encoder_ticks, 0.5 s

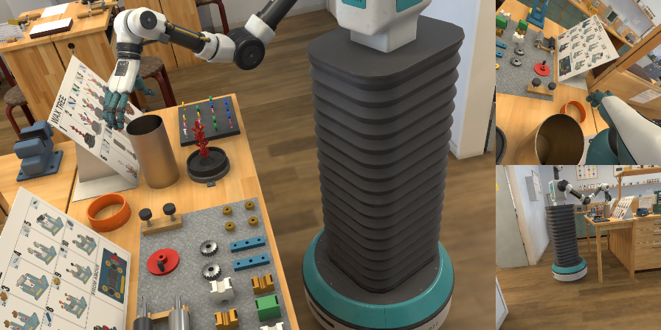R joints 47 9 82 29 -97 -29, 616 -234 1071, 0 -1 -100, 82 58 0, 96, tips 14 -35 108, 21 129 108, 4 128 109, -13 127 108, -29 119 91. Torso joints 430. Base. Camera 864 859 1657, -35 -72 -60, -83 54 -16
2582,2150,2976,2377,945,1722,96,14,-35,108,21,129,108,4,128,109,-13,127,108,-29,119,91,430,0,0,2048

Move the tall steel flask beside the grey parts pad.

2563,2142,2975,2377,965,1715,96,15,-23,117,21,115,119,4,116,121,-13,115,117,-28,116,94,430,0,0,2048
